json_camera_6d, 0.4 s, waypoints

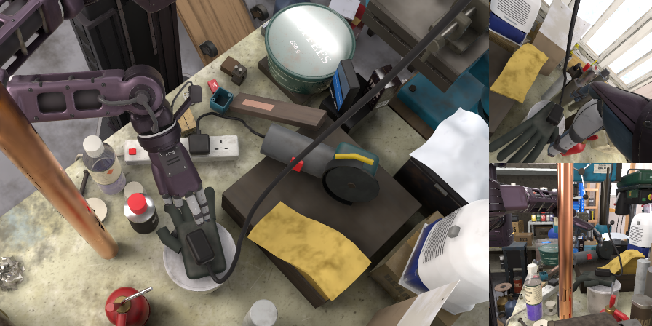R -90 52 857, 0 49 87, 46 77 -43, 81, tips 13 -10 103, 20 89 104, 6 90 106, -8 33 56, -18 33 50. Camera 1083, 6 -37 -93
{"arm": {"position": [-0.090, 0.052, 0.857], "rotation": [0.887, -0.403, 0.225, 0.462, 0.774, -0.433], "gripper": 0.081, "thumb": [0.013, -0.010, 0.103], "index": [0.020, 0.089, 0.104], "middle": [0.006, 0.090, 0.106], "ring": [-0.008, 0.033, 0.056], "little": [-0.018, 0.033, 0.050]}}

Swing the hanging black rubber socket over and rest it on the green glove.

{"done": true}
